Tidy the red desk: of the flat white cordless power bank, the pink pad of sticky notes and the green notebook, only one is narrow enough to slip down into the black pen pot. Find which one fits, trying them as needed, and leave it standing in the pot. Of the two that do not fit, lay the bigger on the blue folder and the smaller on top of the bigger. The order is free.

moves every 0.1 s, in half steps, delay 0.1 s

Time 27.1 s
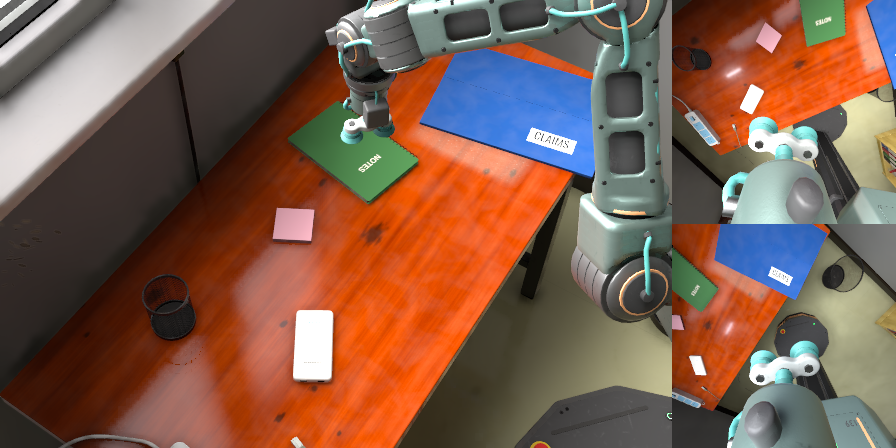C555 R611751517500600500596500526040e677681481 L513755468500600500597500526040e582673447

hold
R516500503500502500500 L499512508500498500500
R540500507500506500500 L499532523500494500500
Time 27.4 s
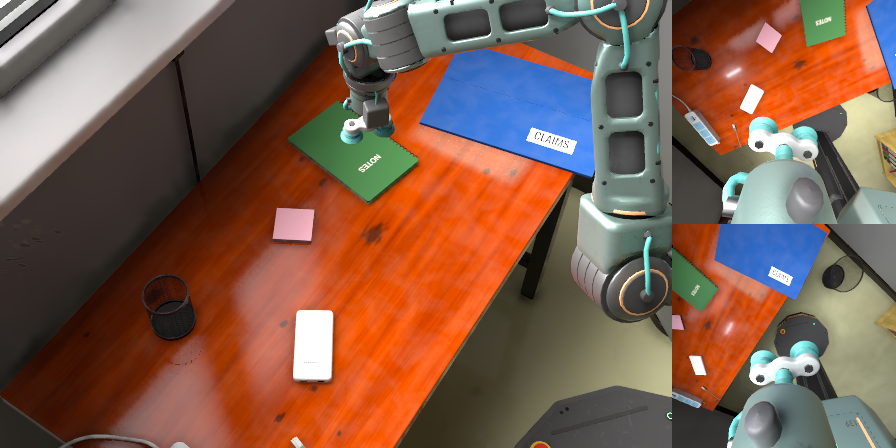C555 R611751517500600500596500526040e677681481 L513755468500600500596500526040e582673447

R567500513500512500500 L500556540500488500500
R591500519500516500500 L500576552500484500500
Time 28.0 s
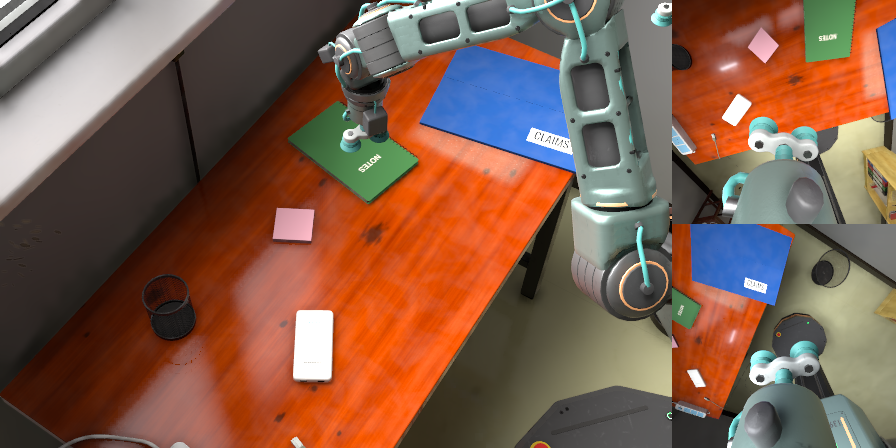C555 R637751522499600500599501511040e699677486 L512778483500600499591500541040e574682458

R611500519498518499500 L498594565502482501500
R609500521499518497500 L496594564500482500500
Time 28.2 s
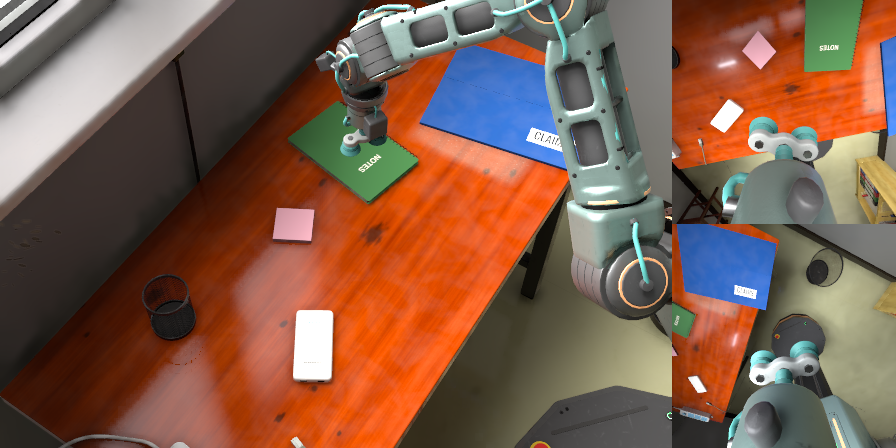C555 R649751524499600500600501504040e709676486 L512788490500600499588501547040e570687463

R607500520499518497500e580504494 L496594564502480501500
R605500519501518498500 L496594564502480501500
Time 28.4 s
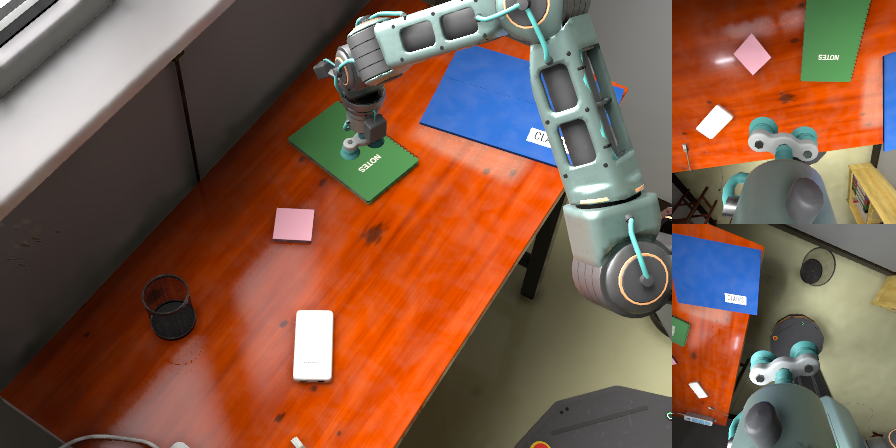C555 R660751526500600500600500498040e718676485 L511798496500600499585500553040e566694468

R597500519500518500500 L498594565502480501500
R583500516500514500500 L499592567502482501500
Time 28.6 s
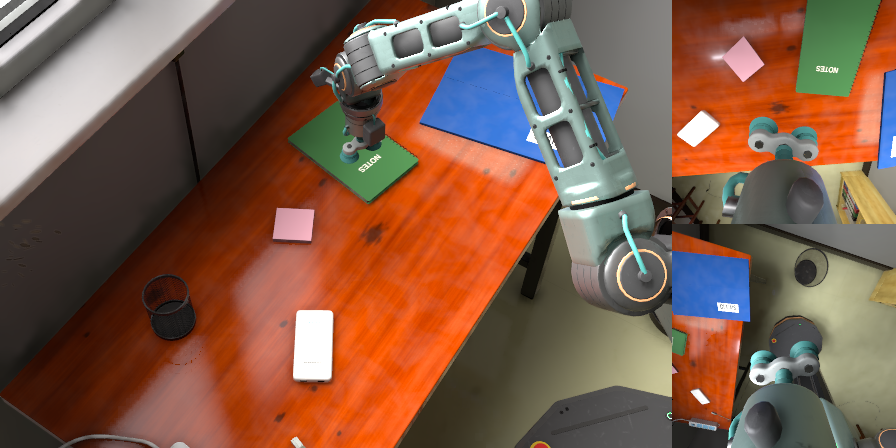C555 R671751528500600500600500492040e727676485 L511808503500600499581500559040e562701472

R565500513501510498500 L497590568502482501500
R548498509501508498500 L495588572501480503500
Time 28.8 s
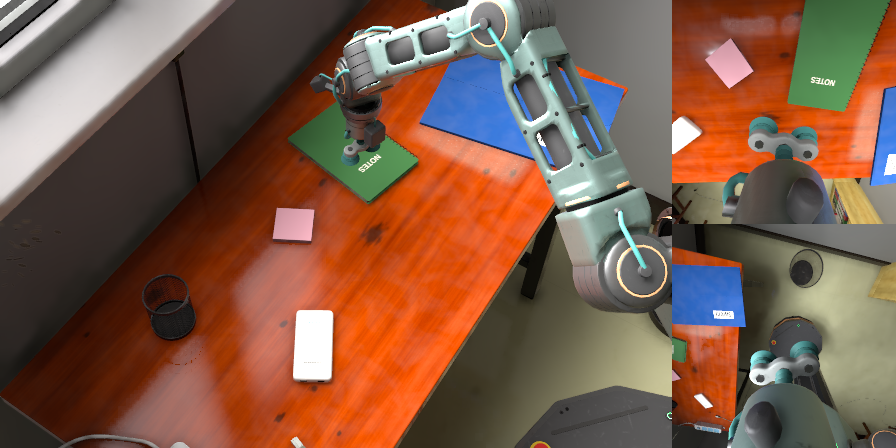C555 R680751530499600500599501487040e733677483 L511817510500600500577500564040e559709476

R528498505 L496582577499480502500
L497574581500482500500
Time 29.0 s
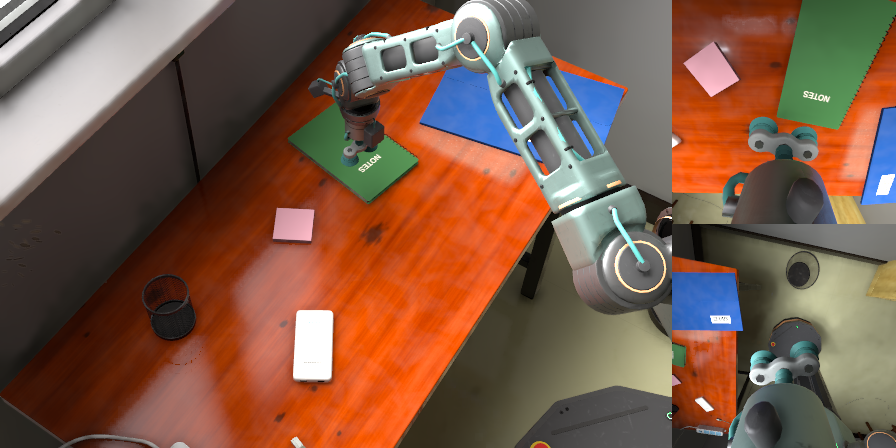C555 R684751531499600500599501484040e736677482 L511826517500600499572501570040e555718479

R502500501 L497558581502484501500
L495542574502486501500
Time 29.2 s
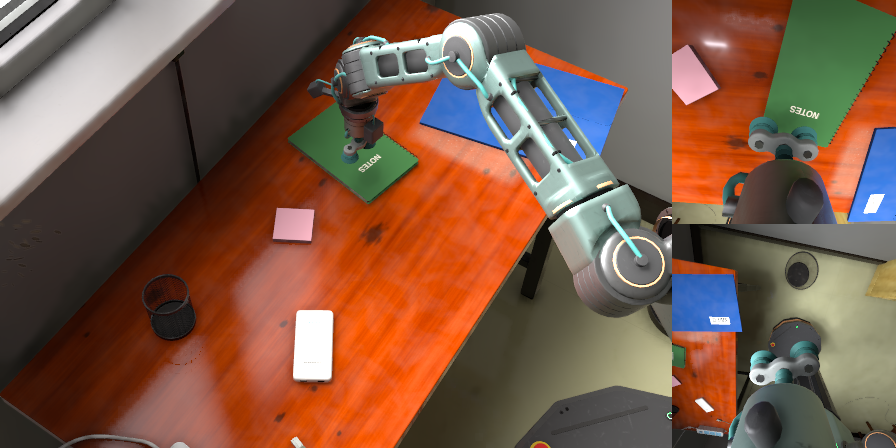C555 R685751531500600500599500484040e737677482 L510834526500600499567501574040e552728481

L496526564502488501500
R501500498500502500500 L497514549502490501500
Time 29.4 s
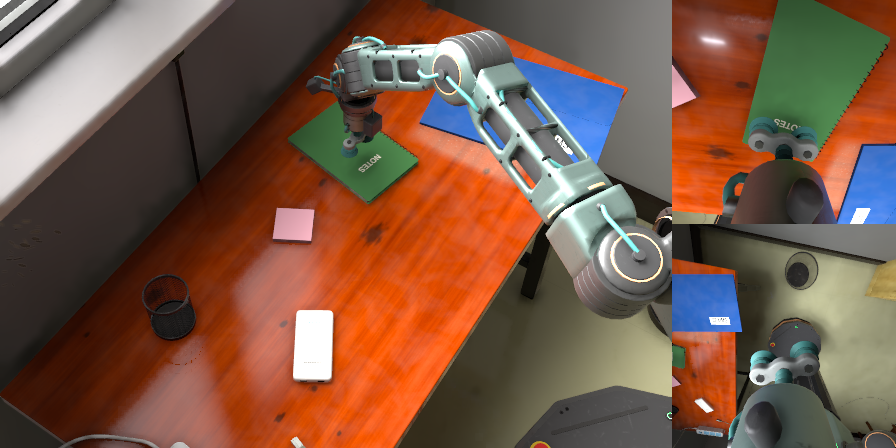C555 R685751531500600500599500484040e737677482 L510838533500600499563501577040e550737482

L500506532
hold
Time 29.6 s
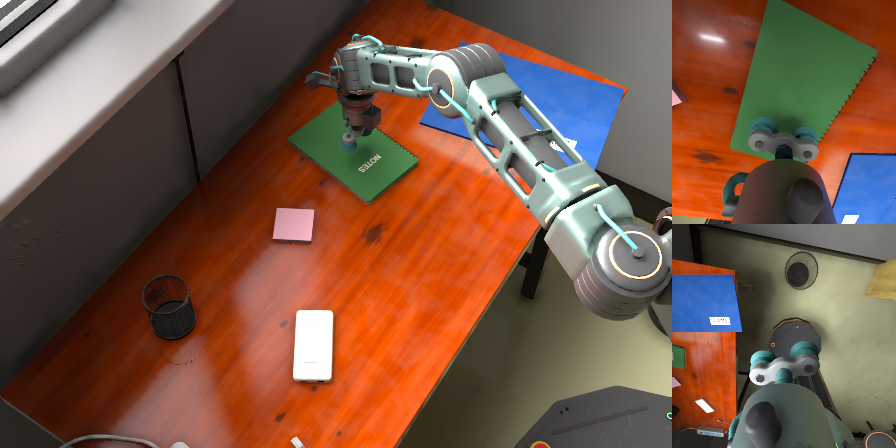C555 R685751531500600500599500483040e737677482 L510839538500600499561500579040e549743482

hold
L500502500502500501460
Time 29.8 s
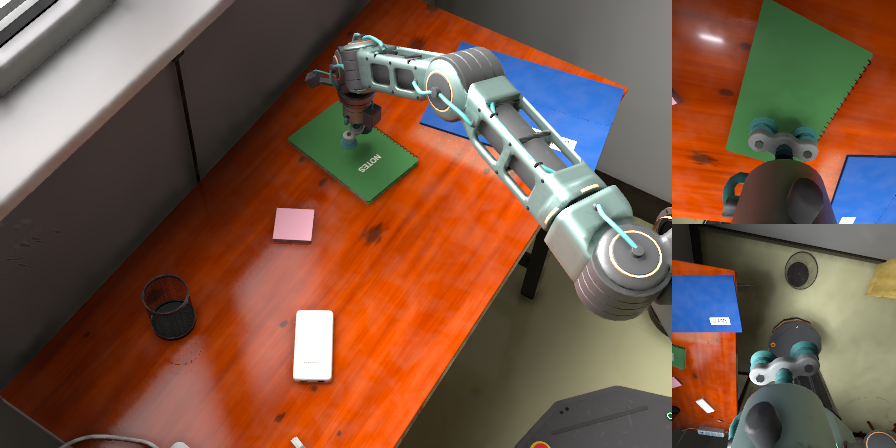C555 R685751531500600500599500483040e737677482 L510839539500600500561500580040e548745482

L499520504
L498540506
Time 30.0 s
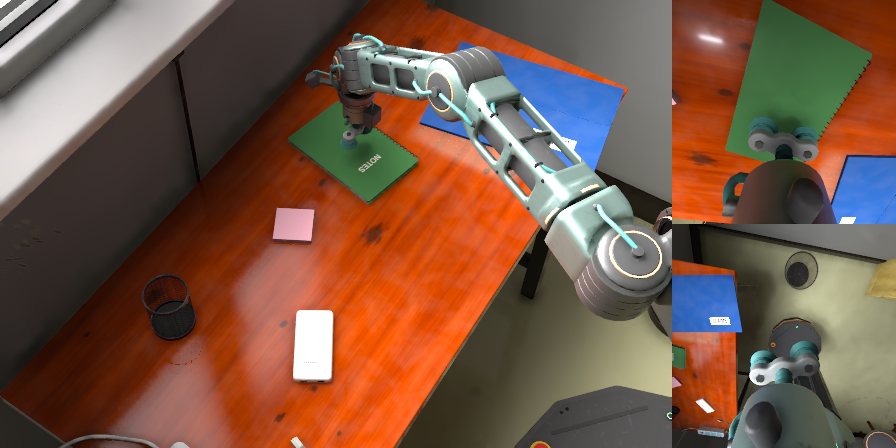C555 R685751531500600500599500483040e737677482 L510840539500600500560500580040e548745482

L499552504
L499550502
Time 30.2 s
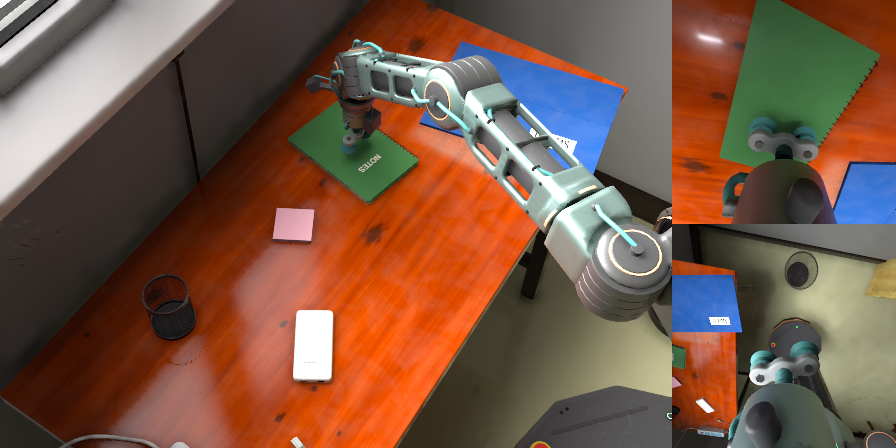C555 R685751531500600500599500483040e737677482 L510845539500600500561500580000e548750482

L500538500
L500524500
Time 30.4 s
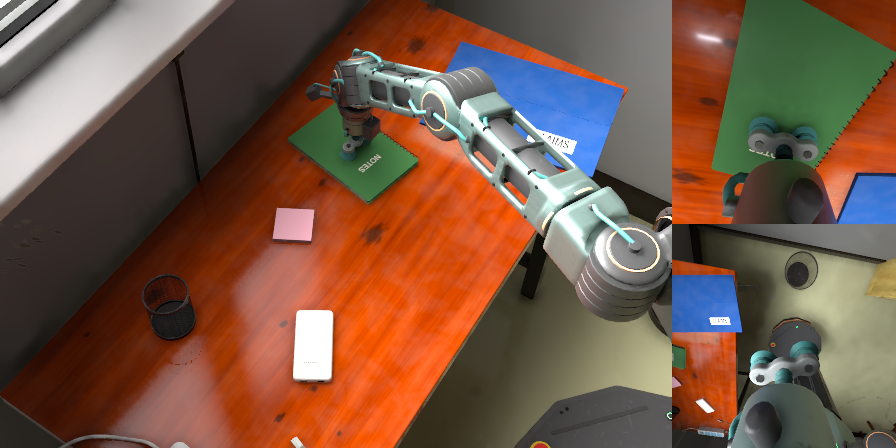C555 R685751531500600500599500483040e737677482 L509850540500600500561500580000e547755481

L500510500
hold
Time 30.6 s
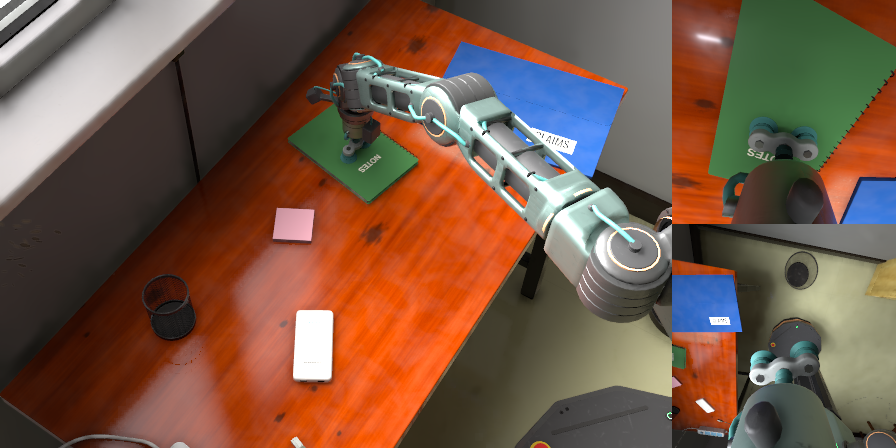C555 R685751530500600500599500483040e737677482 L509851539500600500561500580000e547758481

hold
L500488500
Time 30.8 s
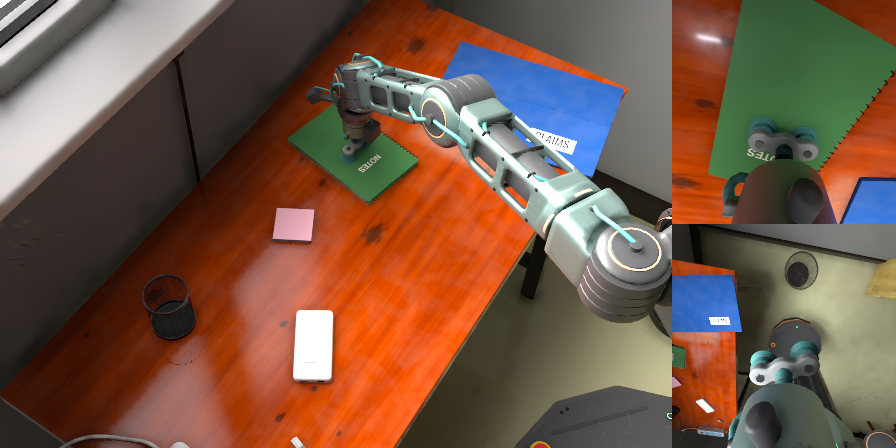C555 R685751530500600500599500483040e737677482 L509851539500600500561500580000e547758481

L506466502500498500500
L529440509500494500500
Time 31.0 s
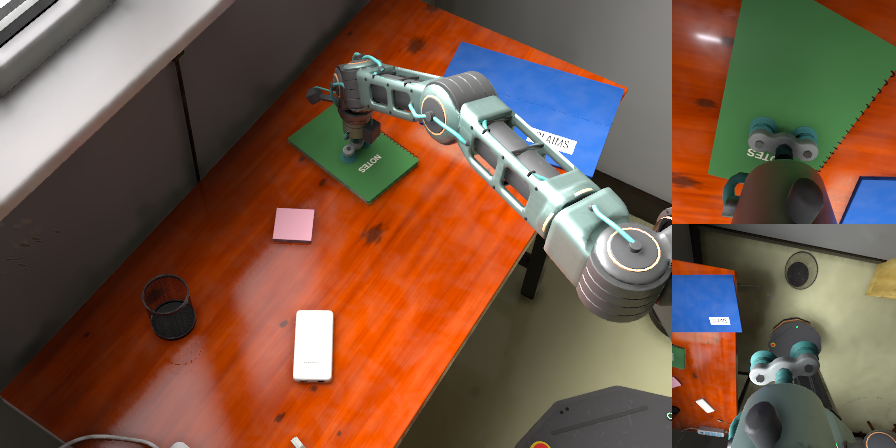C555 R685751531500600500599500483040e737677482 L510850539500600500560500580000e547757481

L559430513500490500500
L588442520500490500500
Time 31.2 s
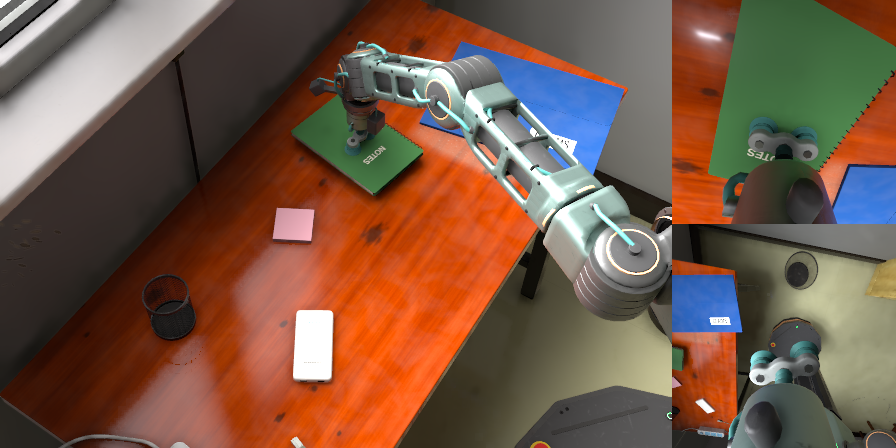C555 R684751531500600500599500483040e737677482 L513843540500600500558500581000e549750482

L604464523500488500500
R499500502 L609486527500488500500e568464524
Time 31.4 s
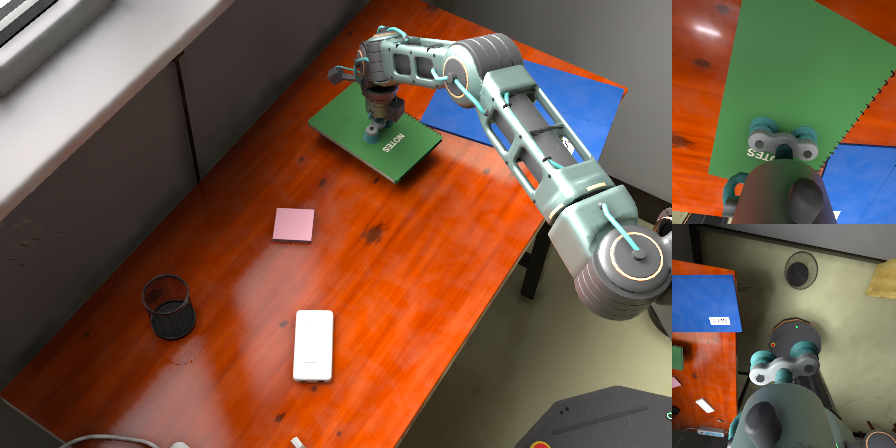C555 R685751530500600500599500483040e737677482 L523838543500600501555499584000e554741485

L609494527498488499500
L610498525498490499500
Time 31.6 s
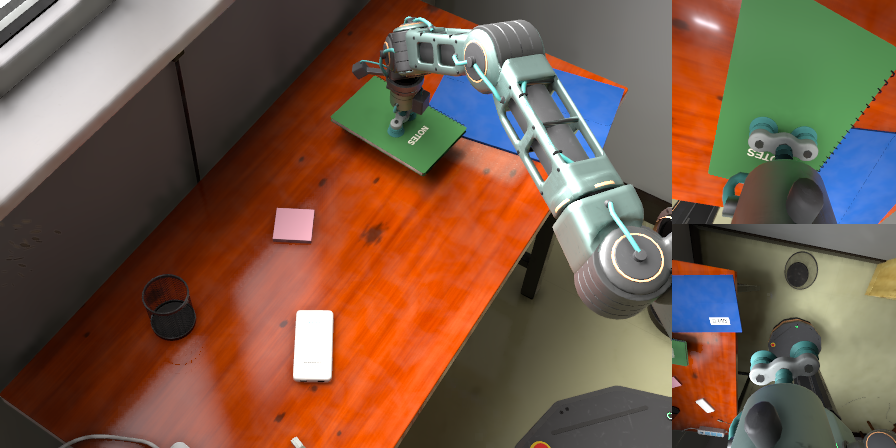C555 R685751531500600500599500483040e737677482 L535837546500600501551500586000e562737487

L610496525501490498500
L612498524501488498500
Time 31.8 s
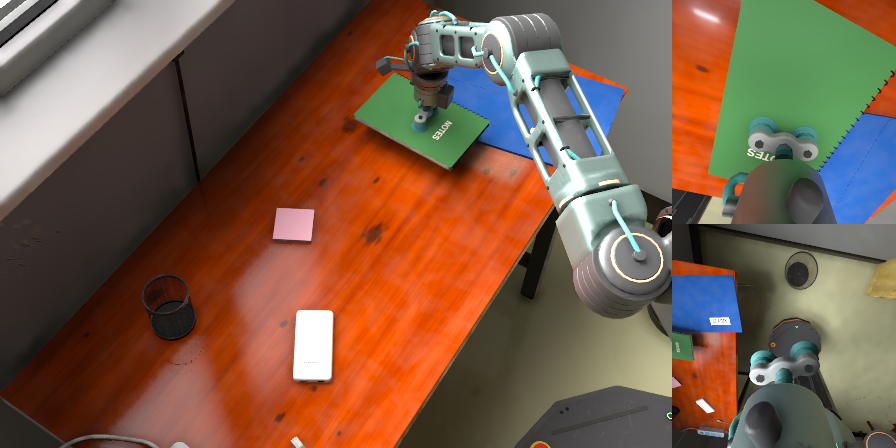C555 R685751531500600500599500483040e737677482 L546837548500600500548500588000e568735489

L612498526501488498500
L612498526500488500500
